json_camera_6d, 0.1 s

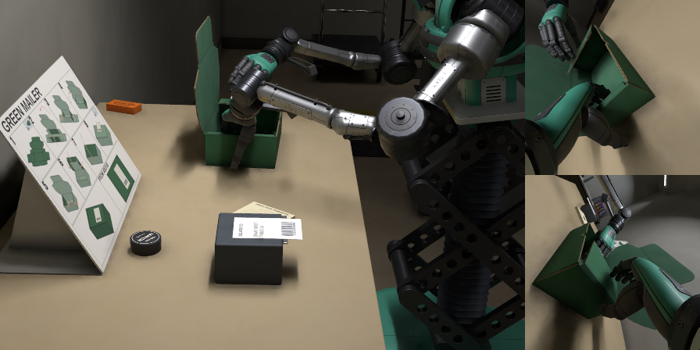R -46 -188 1936, -58 81 -5, -5 -9 -99, 60, tips 15 10 124, 21 85 125, 4 84 125, -13 85 121, -28 87 109. L -58 -39 1765, -27 89 37, -6 37 -93, 85, tips 15 3 124, 21 -97 125, 4 -97 125, -13 -97 122, -28 -98 106. Base. Camera 1446, 2 -92 -39
{"right": {"position": [-0.046, -0.188, 1.936], "rotation": [0.810, 0.578, -0.095, -0.049, -0.094, -0.994], "gripper": 0.060, "thumb": [0.015, 0.010, 0.124], "index": [0.021, 0.085, 0.125], "middle": [0.004, 0.084, 0.125], "ring": [-0.013, 0.085, 0.121], "little": [-0.028, 0.087, 0.109]}, "left": {"position": [-0.058, -0.039, 1.765], "rotation": [0.961, 0.273, 0.051, -0.057, 0.374, -0.926], "gripper": 0.085, "thumb": [0.015, 0.003, 0.124], "index": [0.021, -0.097, 0.125], "middle": [0.004, -0.097, 0.125], "ring": [-0.013, -0.097, 0.122], "little": [-0.028, -0.098, 0.106]}, "base": [0.000, 0.000, 0.000]}

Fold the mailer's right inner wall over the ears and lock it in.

{"right": {"position": [-0.051, -0.174, 1.939], "rotation": [0.801, 0.598, -0.033, -0.065, 0.031, -0.997], "gripper": 0.060, "thumb": [0.016, 0.010, 0.124], "index": [0.021, 0.085, 0.125], "middle": [0.004, 0.084, 0.125], "ring": [-0.013, 0.085, 0.121], "little": [-0.028, 0.087, 0.109]}, "left": {"position": [-0.058, -0.027, 1.768], "rotation": [0.962, 0.271, 0.038, -0.058, 0.337, -0.940], "gripper": 0.083, "thumb": [0.015, 0.003, 0.124], "index": [0.024, -0.093, 0.127], "middle": [0.004, -0.097, 0.125], "ring": [-0.013, -0.098, 0.122], "little": [-0.028, -0.099, 0.105]}, "base": [0.000, 0.000, 0.000]}
